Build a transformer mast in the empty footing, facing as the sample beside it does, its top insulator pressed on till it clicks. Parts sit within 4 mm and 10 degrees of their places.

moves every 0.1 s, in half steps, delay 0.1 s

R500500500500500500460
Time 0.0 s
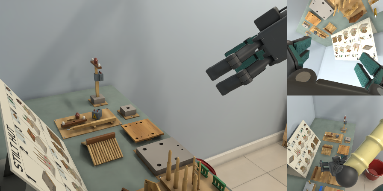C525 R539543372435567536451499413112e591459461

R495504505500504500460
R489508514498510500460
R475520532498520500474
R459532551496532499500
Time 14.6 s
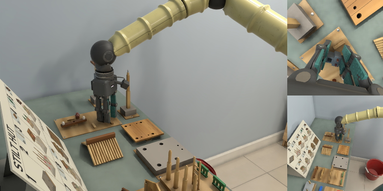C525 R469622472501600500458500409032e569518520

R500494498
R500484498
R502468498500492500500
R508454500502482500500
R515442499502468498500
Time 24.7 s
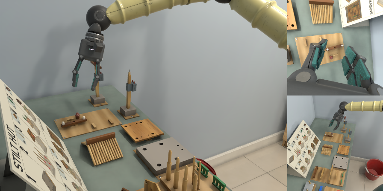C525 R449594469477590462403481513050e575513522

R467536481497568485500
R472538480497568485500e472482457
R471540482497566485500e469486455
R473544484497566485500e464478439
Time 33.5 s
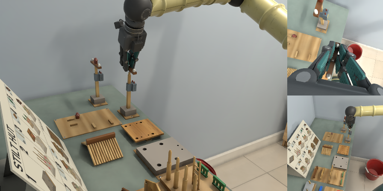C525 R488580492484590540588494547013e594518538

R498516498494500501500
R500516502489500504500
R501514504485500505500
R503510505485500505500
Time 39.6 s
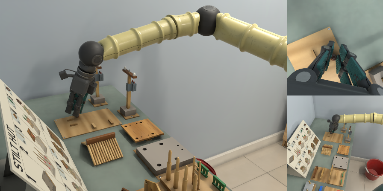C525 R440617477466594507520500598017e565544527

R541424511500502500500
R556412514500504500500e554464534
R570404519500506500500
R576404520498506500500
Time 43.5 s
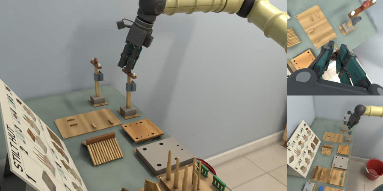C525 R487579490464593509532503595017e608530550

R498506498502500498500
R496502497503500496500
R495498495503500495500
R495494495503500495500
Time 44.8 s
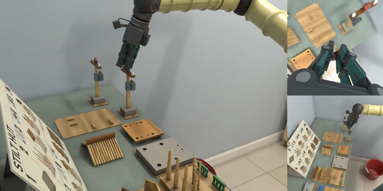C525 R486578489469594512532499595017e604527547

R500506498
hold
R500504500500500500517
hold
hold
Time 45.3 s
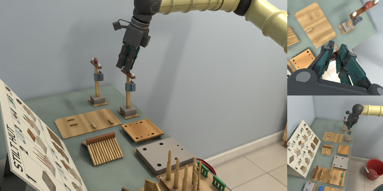C525 R486579489469594512532499595034e605528547

hold
hold
R500492498
R500484498
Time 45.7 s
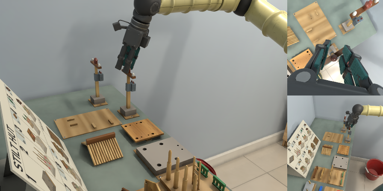C525 R486579489469594512532499595034e605528547

R505464497
R509446496500500500526
R514430493
R516424491e508476491
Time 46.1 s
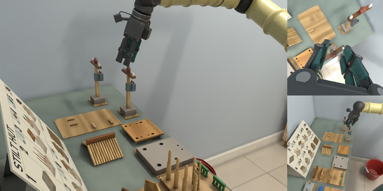C525 R488568488468594512532499595059e606524546

R516422491e508476491
R516428493e508474491
R513444495e506478493
R509466496e501488494
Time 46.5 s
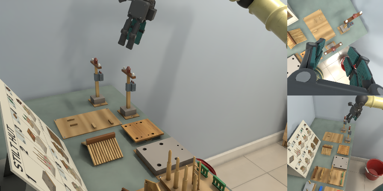C525 R491553487468594512532499595060e608519545

R503484496
hold
R500498500
hold
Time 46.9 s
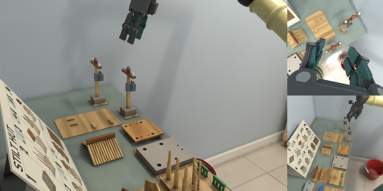C525 R491551487469594512532499595060e608518544

hold
hold
hold
hold
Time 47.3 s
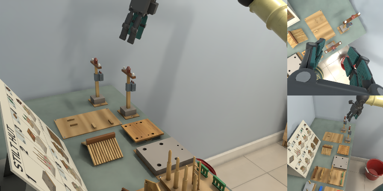C525 R491551487469594512532499595060e608518544

hold
hold
hold
hold
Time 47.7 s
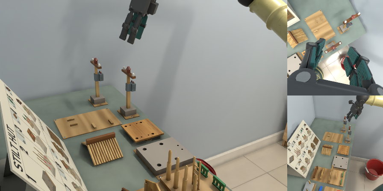C525 R491551487469594512532499595060e608518544

done
